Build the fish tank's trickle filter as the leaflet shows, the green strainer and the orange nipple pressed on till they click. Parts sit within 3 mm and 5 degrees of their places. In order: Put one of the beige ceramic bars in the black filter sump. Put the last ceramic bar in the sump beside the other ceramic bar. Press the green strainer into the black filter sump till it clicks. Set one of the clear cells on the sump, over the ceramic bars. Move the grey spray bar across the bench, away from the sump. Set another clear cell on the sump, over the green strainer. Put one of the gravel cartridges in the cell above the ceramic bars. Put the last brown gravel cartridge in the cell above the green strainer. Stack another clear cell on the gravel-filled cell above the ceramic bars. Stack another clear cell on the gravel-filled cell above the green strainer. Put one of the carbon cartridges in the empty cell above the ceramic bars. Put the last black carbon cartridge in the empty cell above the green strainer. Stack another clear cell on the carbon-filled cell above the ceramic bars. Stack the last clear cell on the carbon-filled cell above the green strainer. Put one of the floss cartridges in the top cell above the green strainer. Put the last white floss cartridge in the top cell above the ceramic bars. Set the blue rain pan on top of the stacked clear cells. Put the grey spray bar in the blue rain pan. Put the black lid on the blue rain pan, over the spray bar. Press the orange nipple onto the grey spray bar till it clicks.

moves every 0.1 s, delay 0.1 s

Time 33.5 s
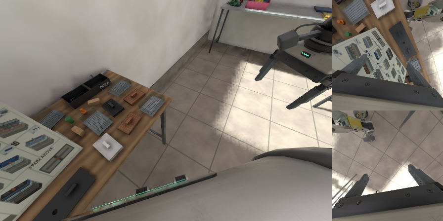C554 R581558310500600500475500597110e627511251 L392558261500600500525500403110e378511194 E485554

B510501582
B510501583
B510500584
B510500585
B510501585
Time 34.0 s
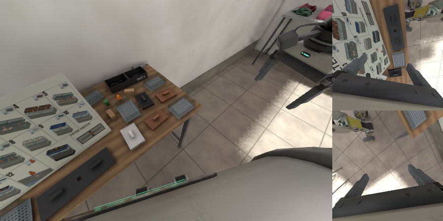C554 R581558310500600500475500597110e627511250 L392558261500600500525500403110e378511194 E485554

B510501584
B510501583
B510501582
B509501580
B509500577
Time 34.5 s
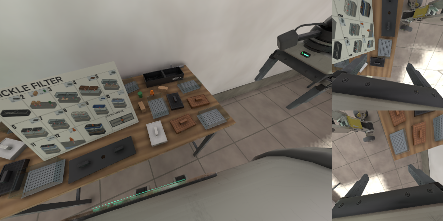C554 R581558310500600500475500597110e627511251 L392558261500600500525500403110e378511194 E485554

B509500575
B509501572
B508501569
B508500565
B507500561
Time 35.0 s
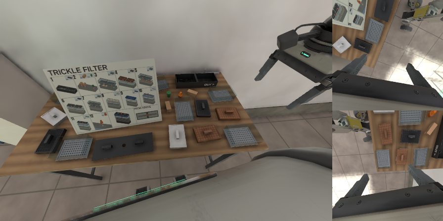C554 R581558310500600500475500597110e627511251 L392558261500600500525500403110e379511193 E485554

R501500500 B507500557
L500500500 B506501553
B506501548
B505500542
B504500536
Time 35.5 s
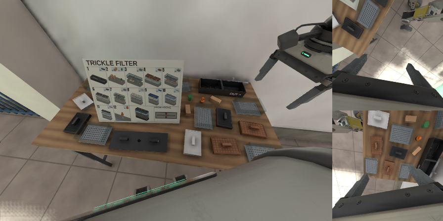C554 R581557310500600500475500597110e627511253 L392558261500600500525500403110e379511192 E485554

L501500501 B503500531
B503500526
B503500520
R501500500 B502500514
R501500499 B501500508
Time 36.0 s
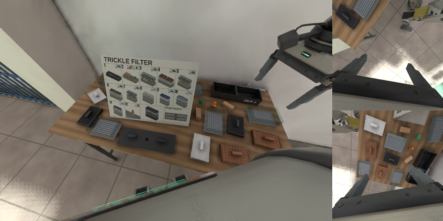C554 R581558310500600500475500597110e627511254 L392558261500600500525500403110e379511191 E485554

hold
hold
hold
R500503502500502500460
R501506504500504500460
R502512508500507500460
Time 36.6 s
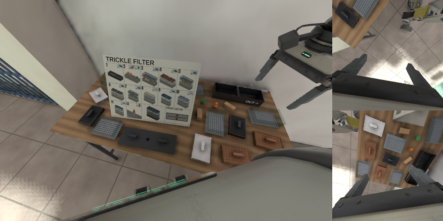C554 R581558310500600500476500597108e626511255 L392558261500600500525500403110e379511191 E485554

R502517512500510500475
R503521516500513500500
R504523518500515500500
R504524518500516500500
R504525518501516500500
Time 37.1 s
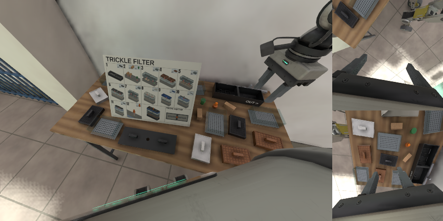C554 R583568317500600499497501600052e626514260 L392558261500600500525500403110e379511191 E485554

R504525518501516500500
R504525518500515500500
R504525518500515500500
R504525518501516500500
R504524518501516500500
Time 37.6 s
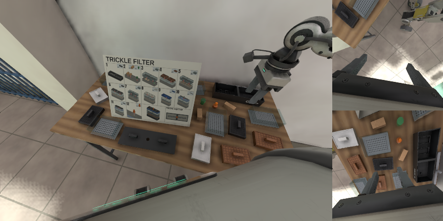C554 R585581327500600499526501596052e625521268 L392558261500600500525500403110e379511191 E485554

R504524518500515500500
R504525519500515500500
R504525519500515500500
R504524518501516499500
R504524517501515499500
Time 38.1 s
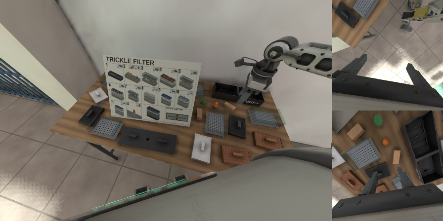C554 R587595337499600499553501585052e623530275 L392558261500600500525500403110e379511191 E485554

R504522516500514500500
R503519514500512500500
R502513510501508500500
R501507506501505500500
R500503502
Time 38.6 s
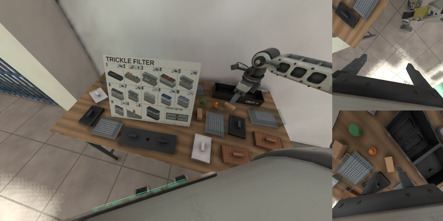C554 R589606345500600500572500569052e619539280 L392558261500600500525500403110e379511191 E485554

R500501501
hold
R500500500
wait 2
R501510500
R502521501
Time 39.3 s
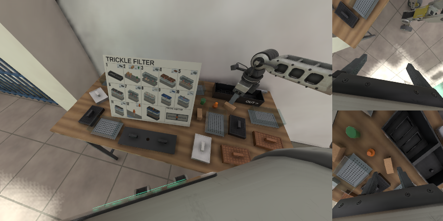C554 R589607346500600500573500568052e619539281 L392558261500600500525500403110e379511191 E485554

R502530501
R502532501
R501524500
R501512500
R500505500
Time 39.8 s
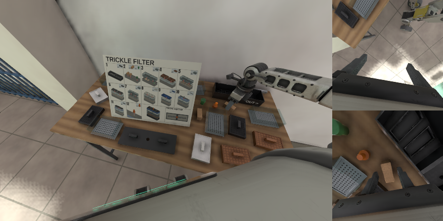C554 R590621346499600500573500568052e617544282 L392558261500600500525500403110e379511191 E485554

R500503500
hold
hold
hold
R500500500500500500460
R500500500500500500460
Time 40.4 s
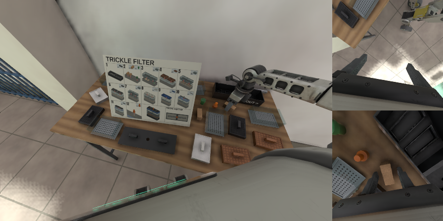C554 R590622346500600500573500568052e617545282 L392558261500600500525500403110e379511191 E485554

R500500500500500500460
R500500500500500500490
R500500500500500500490
R500500500500500500490
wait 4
R500496500
R500490500500501500500
R499478502500503500500
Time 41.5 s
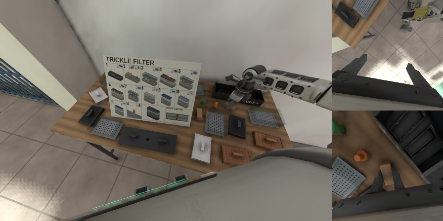C554 R590622346500600500573500568025e617545282 L392558261500600500525500403110e379511191 E485554

R499468505500505500500
R498465510500510500500
R497469514500514500500
R496480517500517500500
R496490518499518500500
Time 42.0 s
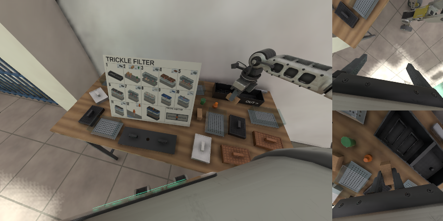C554 R589606350500600501583500556025e617542284 L392558261500600500525500403110e379511191 E485554

R497496518500519500500
R497499519500519500500
R496500518500518500500
R496500518500518499500
R496500518501519499500
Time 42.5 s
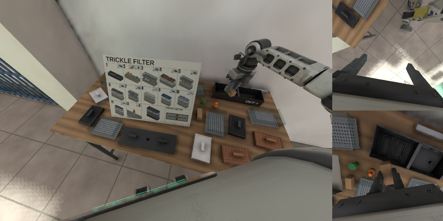C554 R587604360499600500597501524025e611546291 L392558261500600500525500403110e379511191 E485554

R496500518500519500500
R496500518500518500500
R496500518501518500500
R497500517501517499500
R497500515500515500500
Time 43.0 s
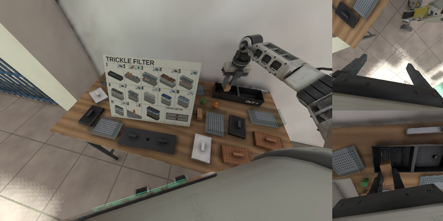C554 R585604370500600500599500489025e602549299 L392558261500600500525500403110e379511191 E485554

R498500510500511500500
R499500506500506500500
hold
R500500501500501500500
hold
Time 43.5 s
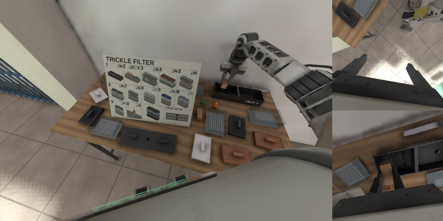C554 R585604375500600500596500472025e598549304 L392558261500600500525500403110e379511191 E485554

hold
hold
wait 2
R500510500
R500521500
R500531500
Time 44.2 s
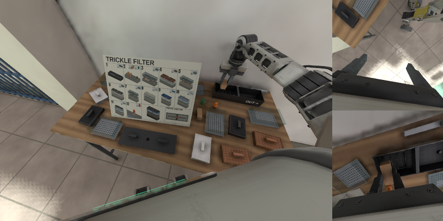C554 R584607375500600500596500471025e597550304 L392558261500600500525500403110e379511191 E485554

R501534500501500499500
R501527500
R501517500
R500510500
R499507500
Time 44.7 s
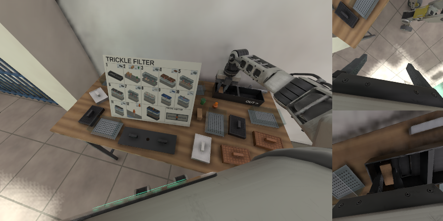C554 R585621375501600501596500471025e594555304 L392558261500600500525500403110e379511191 E485554

hold
hold
R500502500500500500510
R500502500500500500508
hold
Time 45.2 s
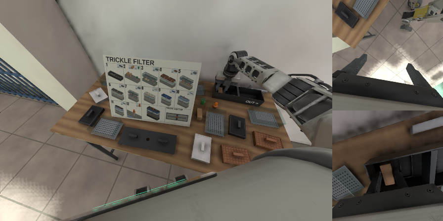C554 R585622375501600501596500472035e593555304 L392558261500600500525500403110e379511191 E485554

hold
R500497500
R500494500
R500486500
R500476499
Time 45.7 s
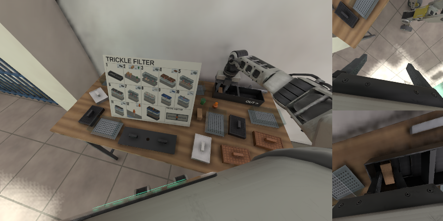C554 R585620375501600501596499472033e594555304 L392558261500600500525500403110e379511191 E485554

R498470498500503500500
R495470495499506500500
R491475490498509501500
R488482486497513501500
R486488484497515501500
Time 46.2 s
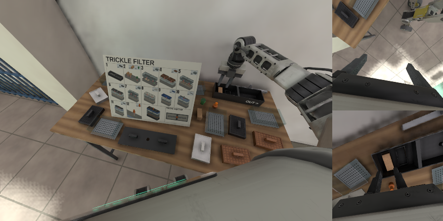C554 R582606372500600499592500461033e599550302 L392558261500600500525500403110e379511191 E485554

R485492483497516502500
R485494483497516502500
R485494483497516502500
R484494483497516502500
R484495483497517503500
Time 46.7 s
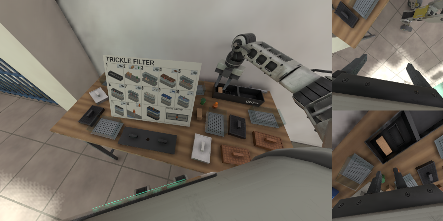C554 R574601363496600495576500435033e602551299 L392558261500600500525500403110e379511191 E485554

R484496483498517503500
R484497483498516502500
R484498484498516502500
R484499484498517503500
R485499484498517503500
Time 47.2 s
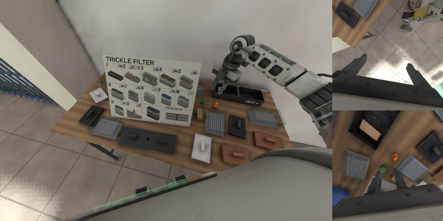C554 R565599353490599494553500415033e605552295 L392558261500600500525500403110e379511191 E485554

R484500484498516503500
R484501484499516503500
R484501484499516504500
R484502484499516504500
R484503484499517503500
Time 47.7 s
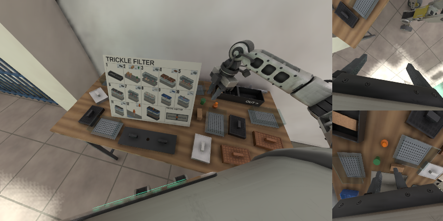C554 R556600345482598496524500403033e609553290 L392558261500600500525500403110e379511191 E485554

R484504484499517503500
R484504484500516503500
R486505485500515503500
R487505487500514503500
R490504490500511503500
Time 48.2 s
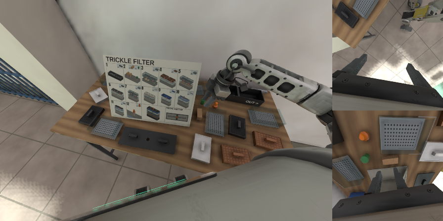C554 R547602336476597502493500400033e612553285 L392558261500600500525500403110e379511191 E485554

R494502494500507502500
R497501497500504501500
R498501499
hold
hold
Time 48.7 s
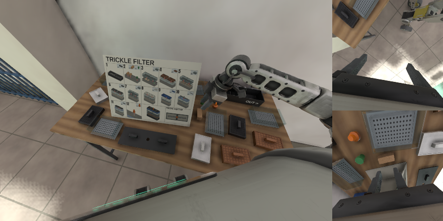C554 R545603334474597505483500401033e613554283 L392558261500600500525500403110e379511191 E485554

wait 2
R500508500500500500540
R501518500500499500540
R501526500500499500539
R501530500
R501527500
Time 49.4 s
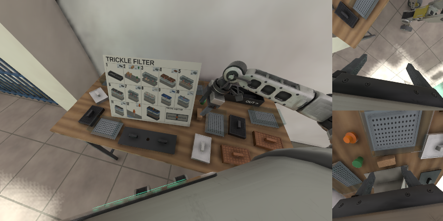C554 R545610334474597504485500401078e612556283 L392558261500600500525500403110e379511191 E485554

R500520500
R500515500
R500511500
R500508500
R500505500e499499502
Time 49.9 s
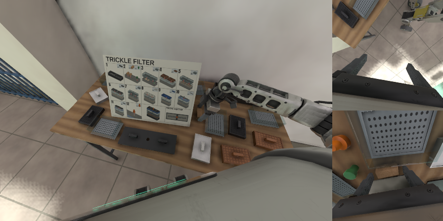C554 R545621334474597504485500401080e611560281 L392558261500600500525500403110e379511191 E485554

hold
hold
R500500500
hold
R500500500500500500460
R500500500499500500460
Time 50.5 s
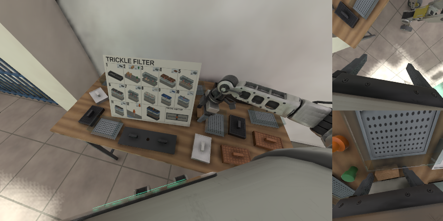C554 R545622334474597504484500401080e611559282 L392558261500600500525500403110e379511191 E485554

R500500500499500500460
R500500500500500500490
R500500500500500500490
R500500500500500500490
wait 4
R500496500
R500491500
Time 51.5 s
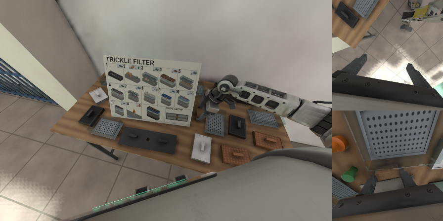C554 R545622334474597504484500401059e611559282 L392558261500600500525500403110e379511191 E485554

R501481500
R504472501
R510467502
R518467503500501500500
R528476505
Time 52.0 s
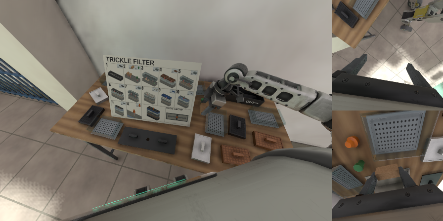C554 R548609334474597504484500401059e613554282 L392558261500600500525500403110e379511191 E485554

R537487506500502500500
R544495507500503500500
R547498508
R548500508500502500500
R547501508500503499500
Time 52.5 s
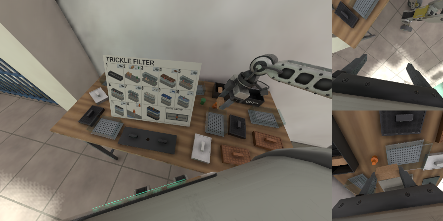C554 R570603338474597505481500402059e622539276 L392558261500600500525500403110e379511191 E485554

R546506508500503499500
R544512507500502500500
R539518506500502500500
R532520505
R521516504
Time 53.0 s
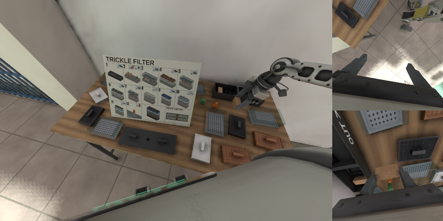C554 R594609341475597506476500403059e624531272 L392558261500600500525500403110e379511191 E485554

R512511502500501499500
R505505500
R502501500
hold
hold
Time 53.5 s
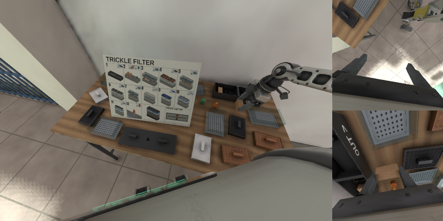C554 R599613342476597506475500403059e623534273 L392558261500600500525500403110e379511191 E485554

hold
R500510500500499501500
R500518500
R500519500
R500514500
R500509500
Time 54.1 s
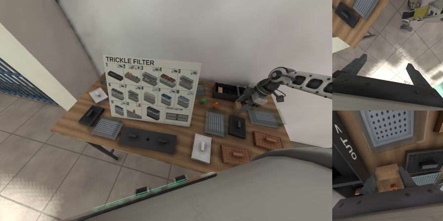C554 R599619342475597506476499403059e623538273 L392558261500600500525500403110e379511191 E485554

R500506500
R501503500
R501501500
hold
hold
R500501500500500500515
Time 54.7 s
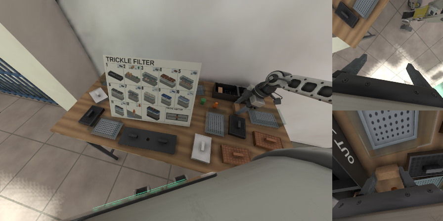C554 R599622342475597506476500403059e622540274 L392558261500600500525500403110e379511191 E485554

hold
R500500500
hold
R500497500
R500494500
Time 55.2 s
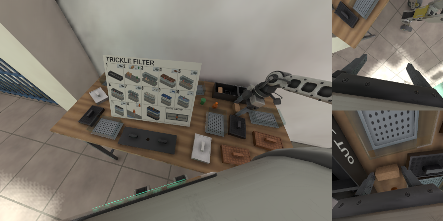C554 R599622342475597506476500403074e622540274 L392558261500600500525500403110e379511191 E485554

R500486500
R499476500
R499471500500497500500
R500471500500494499500
R500478499500491499500
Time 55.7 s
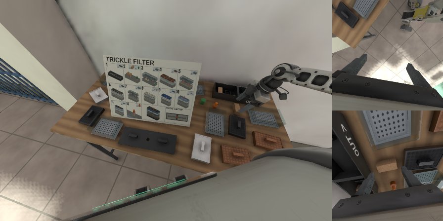C554 R599613342475597506478500402074e623534273 L392558261500600500525500403110e379511191 E485554

R500488499499487498500
R500495499499483497500
R500499500500482497500
R500500500501483497500
R500501499500483497500
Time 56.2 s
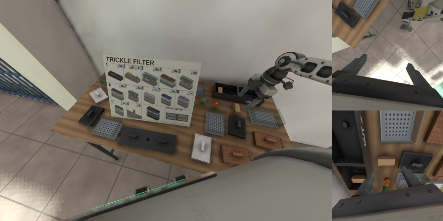C554 R599606342478598499504500400074e623534274 L392558261500600500525500403110e379511191 E485554

R500501499500482497500
R500501499501482497500
R500500500501482497500
R500500500501482497500
R500501500501483497500
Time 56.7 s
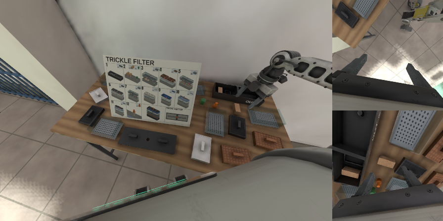C554 R599606342485599494537500407074e622538276 L392558261500600500525500403110e379511191 E485554

R500500500502483498500
R500500500502482498500
R501500500502482497500
R500501500502482498500
R500501500502482498500
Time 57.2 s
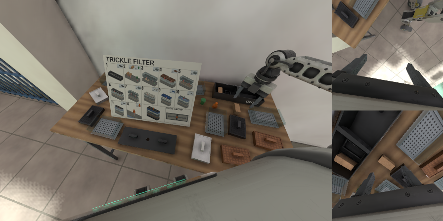C554 R599606342492599493566500425074e621539276 L392558261500600500525500403110e379511191 E485554

R500500500502483498500
R500500501503483498500
R500500501503482498500
R500501500502482499500
R500501501502484499500
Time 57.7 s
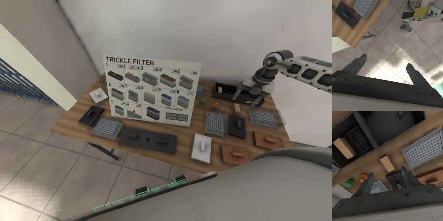C554 R599607342498600496587500451074e621538276 L392558261500600500525500403110e379511191 E485554

R500500501503485499500
R500500500502488499500
R500500500501493500500
R499500500501496500500
R500500500
